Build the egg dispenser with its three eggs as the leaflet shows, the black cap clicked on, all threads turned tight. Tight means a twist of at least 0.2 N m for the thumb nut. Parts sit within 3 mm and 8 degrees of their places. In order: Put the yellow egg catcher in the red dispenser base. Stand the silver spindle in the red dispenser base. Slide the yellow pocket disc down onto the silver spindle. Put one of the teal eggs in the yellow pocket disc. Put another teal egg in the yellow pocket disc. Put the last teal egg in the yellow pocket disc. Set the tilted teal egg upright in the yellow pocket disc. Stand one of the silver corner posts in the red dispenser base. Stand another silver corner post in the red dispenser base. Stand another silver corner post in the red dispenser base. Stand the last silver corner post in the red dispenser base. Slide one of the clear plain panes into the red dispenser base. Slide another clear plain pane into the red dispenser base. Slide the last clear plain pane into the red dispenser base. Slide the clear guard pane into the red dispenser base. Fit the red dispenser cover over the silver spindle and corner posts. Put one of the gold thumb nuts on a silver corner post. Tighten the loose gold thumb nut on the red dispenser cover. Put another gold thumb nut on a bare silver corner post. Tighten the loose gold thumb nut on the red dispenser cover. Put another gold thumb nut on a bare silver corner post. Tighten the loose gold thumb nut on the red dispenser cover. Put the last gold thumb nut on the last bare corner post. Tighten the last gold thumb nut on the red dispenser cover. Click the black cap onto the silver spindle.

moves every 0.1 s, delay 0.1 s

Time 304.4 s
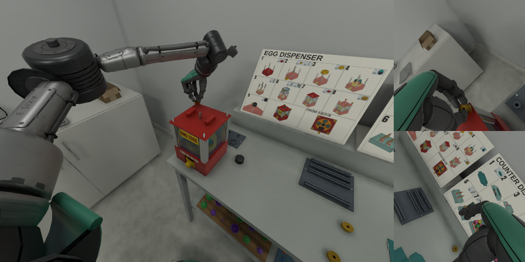C541 R643555274499600499515501599096t515488623i524606624m506606626r490541566l478539560e618534175 L495567379499600499558500418007t514464623i523443624m505440625r490457557l478458551e436518317 E525534

L501507500498554499500i500495501m501498500r500502506
L502507500498554499500t501505502i501495502m501499500r500501503l500500504e464511488
L502507500499554499500i501494502r500500502e473511490
L501507500499554499500t501505502i501498501e481513493
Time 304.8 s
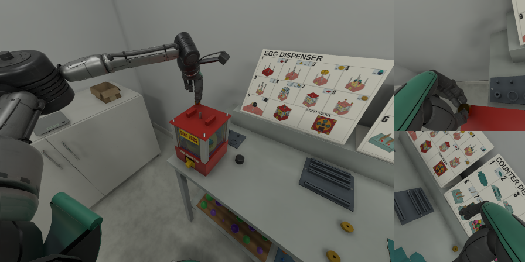C541 R643555274499600499515501599096t515488623i524606624m506606626r490541566l478539560e619534175 L495567379499600497483497401011t514465623i523439625m506438625r490460565l479461559e419522312 E525534

L500508501499553499500i500501500e492513498
L500508502499552498500t501505501
L499508502499552498500
L499508501499552498500t500503501
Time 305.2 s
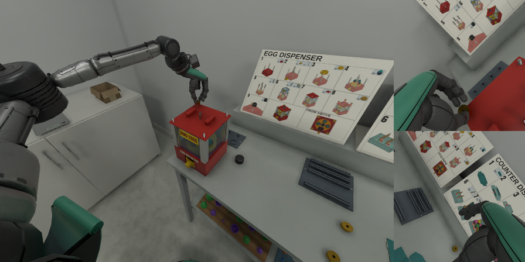C541 R643555274499600499515501599096t515488623i524606624m506606626r490541566l478539560e619534175 L496567379498600498419497441015t515468625i524438626m506438625r490460566l479461560e415526311 E525534

L500508500499553499500
L501508500498553499500t499505501i500498500m500498500
L501508500498545498500t498510500i500494499m500494500
L500508500499535498500t497511500
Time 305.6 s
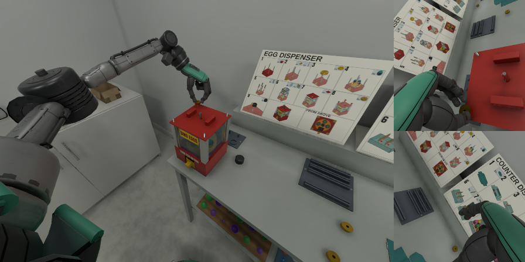C541 R643555274499600499515501599096t515488623i524606624m506606626r490541566l478539560e619534175 L496566378498600498401498513015t517469625i524438626m506438625r490460566l479461560e430530317 E525534

L499508501499529500500t497510500i500496500
L499508502499526500500t496510501
L499507502499511500500
L499507502500491501500t495510502e478502500
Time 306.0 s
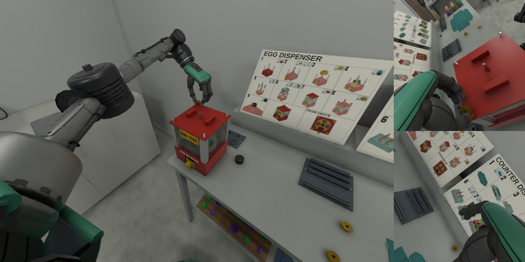C540 R643555274499600499515501599096t515488623i524606624m506606626r490541566l478539560e619534175 L497567378499600498416500555024t518472623i524432625m507432625r490460566l479461560e451529320 E525534

L497508503500479501500t495509502e455504499
L496507502500475500500t495509502e455504498
L497508503500472500500e457504494
L497508504500460500500e449502488
